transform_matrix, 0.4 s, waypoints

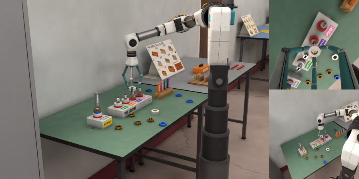R 494 -372 132, 0 0 -100, -90 44 0, 41, tips 0 -26 199, 24 15 199, -23 14 199. Base. Camera 182 1844 795, 13 -95 -29, -99 -13 -2
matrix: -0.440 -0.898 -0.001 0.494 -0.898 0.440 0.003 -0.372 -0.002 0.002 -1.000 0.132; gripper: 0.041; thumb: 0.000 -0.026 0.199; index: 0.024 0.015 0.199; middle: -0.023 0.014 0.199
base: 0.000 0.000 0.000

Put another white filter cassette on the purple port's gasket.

matrix: -0.441 -0.898 0.006 0.497 -0.898 0.441 -0.002 -0.398 -0.001 -0.006 -1.000 0.126; gripper: 0.026; thumb: 0.000 -0.016 0.197; index: 0.011 0.006 0.195; middle: -0.010 0.005 0.195
